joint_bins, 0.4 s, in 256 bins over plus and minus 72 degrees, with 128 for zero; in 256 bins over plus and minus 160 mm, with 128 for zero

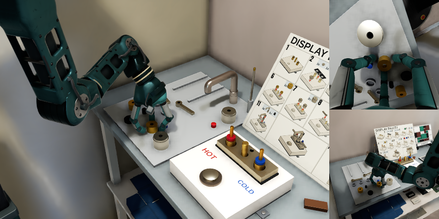R joints -25 1 95 -40 -97 -91, 383 63 22, 0 0 -100, -35 94 0, 46, tips 0 -31 153, 27 16 152, -27 15 153. Torso joints 829. Base. Camera -131 -602 693, 52 61 -59, 74 -67 -4

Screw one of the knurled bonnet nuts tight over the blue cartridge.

128 128 127 128 128 128 64 128 132 128 125 126 128 132 126 128 128 128 128 128
